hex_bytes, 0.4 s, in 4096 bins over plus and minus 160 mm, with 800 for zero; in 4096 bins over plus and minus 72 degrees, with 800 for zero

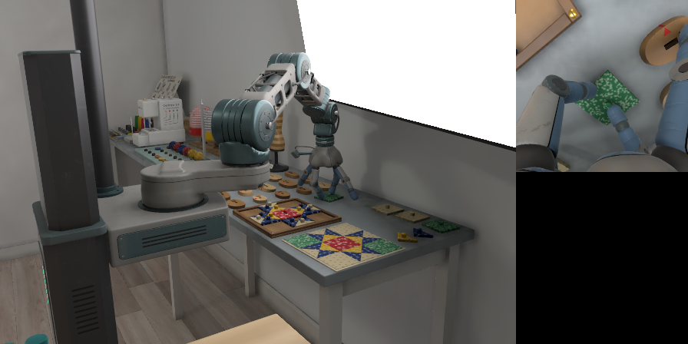R 212 440 1458, 3 100 3, 77 -4 64, 27, tips 0 -22 157, 117 0 144, 0 24 157, -117 0 144. Base. Camera 465, -1 24 97, 100 3 0

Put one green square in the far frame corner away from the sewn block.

8067E7700800800800EBC80080080079880085080080080086880084F800800800
